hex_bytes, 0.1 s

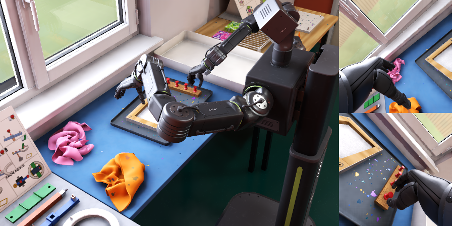R 106 1133 1699, 0 100 0, -87 0 50, 27, tips 13 19 104, 18 59 105, 3 59 105, -10 60 102, -23 62 92. L -155 937 1319, 0 100 0, 86 0 -50, 81, tips 13 10 103, 18 -89 104, 3 -90 105, -11 -90 102, -24 -88 86. Base. Camera 1193, -1 61 79, 100 1 0

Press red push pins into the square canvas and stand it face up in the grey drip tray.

7FE801844800800800C238008168008007E98008007E98008007E98008007DF800800800800800800800000800800800800800800800800800800800800800800800800800800
